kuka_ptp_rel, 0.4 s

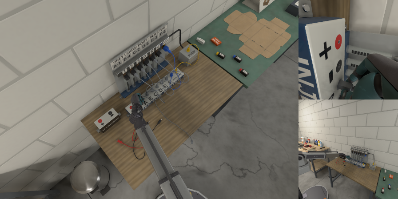R joints 3 73 262 -57 -28 0, 904 -154 844, 21 -77 -60, 95 30 -4, 0, tips 15 42 121, 15 64 123, 7 33 70, -8 29 64, -17 31 57. Torso joints 696. Base. Camera 411 50 1949, 38 -20 -90, -50 -87 -2

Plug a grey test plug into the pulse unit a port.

PTP_REL {A1 -0.13, A2 0.39, A3 -0.1, A4 0.48, A5 -0.32, A6 -0.51}
SET_thumb({thumb_x -3.1, thumb_y -15.6, thumb_z 10.9})
SET_index({index_x -4.2, index_y 19.4, index_z 11.2})
